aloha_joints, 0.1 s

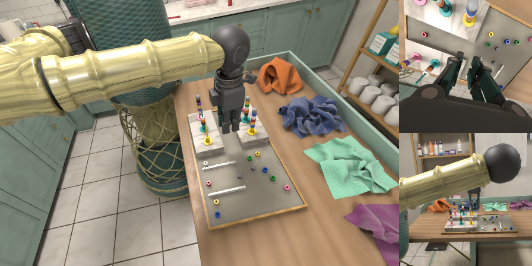R joints 105 16 83 110 103 82 13, 580 147 951, 0 0 -100, 98 -18 0, 21. Torso joints 564. Camera 933 -65 1383, -63 21 -75, 43 90 -11
[1.832, 0.278, 1.444, 1.920, 1.792, 1.439, 0.222, 0.19, 0.564]

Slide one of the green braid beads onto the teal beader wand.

[1.785, 0.253, 1.414, 1.840, 1.740, 1.419, 0.170, 0.19, 0.564]
